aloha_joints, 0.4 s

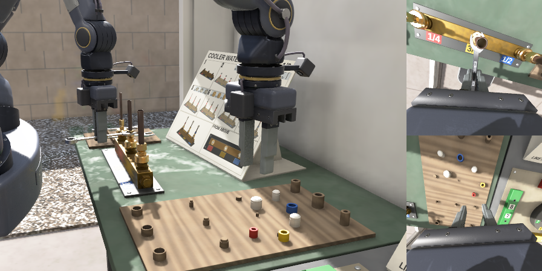R joints 9 35 5 93 -29 53 -2, 499 -268 919, 0 0 -100, 26 -97 0, 36. L joints -18 30 -4 134 -39 27 63, 309 139 873, -1 0 -100, 20 -98 0, 10. Torso joints 530. Base. Camera 195 -843 1131, 34 91 -26, 94 -35 1
[-0.313, 0.519, -0.076, 2.334, -0.684, 0.479, 1.091, 0.09, 0.155, 0.617, 0.087, 1.629, -0.505, 0.928, -0.033, 0.33, 0.530, 0.000, 0.000, 0.000]

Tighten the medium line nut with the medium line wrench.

[-0.194, 0.482, -0.027, 2.352, -0.763, 0.491, 0.783, 0.00, 0.155, 0.618, 0.087, 1.627, -0.505, 0.929, -0.033, 0.33, 0.530, 0.000, 0.000, 0.000]
